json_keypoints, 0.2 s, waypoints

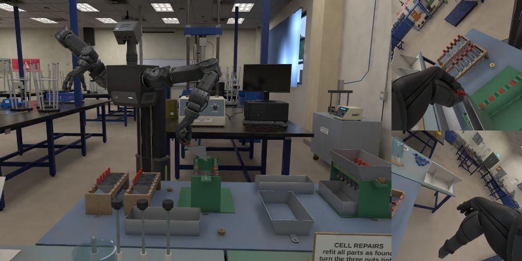R 409 -25 497, 0 0 -100, 100 0 0, 81, tips 13 -10 103, 18 89 104, 3 90 105, -11 90 102, -24 88 86. L 299 556 285, -13 22 -97, -50 83 26, 1, tips 12 -32 104, 19 -45 106, 5 -46 105, -8 -34 48, -18 -34 44. Base. Camera 1378 1298 562, -83 -53 -17, -54 84 1
{"right": {"points": [409.7, -25.3, 616.8, 359.1, -25.3, 496.9, 459.7, -25.3, 496.7], "thumb": [12.5, -10.3, 103.3], "index": [17.7, 89.0, 104.3], "middle": [3.3, 89.6, 105.3], "ring": [-10.5, 89.9, 102.2], "little": [-23.7, 87.8, 85.8]}, "left": {"points": [315.4, 529.4, 400.5, 294.0, 564.6, 287.3, 304.6, 547.0, 281.8], "thumb": [12.1, -31.8, 104.5], "index": [19.4, -45.2, 105.8], "middle": [4.6, -46.2, 104.6], "ring": [-8.0, -34.3, 47.8], "little": [-18.0, -33.8, 43.8]}, "base": [0.0, 0.0, 0.000]}

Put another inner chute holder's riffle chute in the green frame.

{"right": {"points": [410.0, -25.0, 616.5, 359.5, -25.0, 496.6, 460.1, -24.9, 496.4]}, "left": {"points": [284.6, 567.8, 390.1, 270.1, 591.4, 272.9, 280.3, 574.4, 270.0], "thumb": [14.7, -48.9, 97.7], "index": [17.5, -35.6, 101.8], "middle": [4.8, -40.0, 101.3], "ring": [-9.0, -35.3, 46.8], "little": [-17.8, -34.4, 43.3]}}
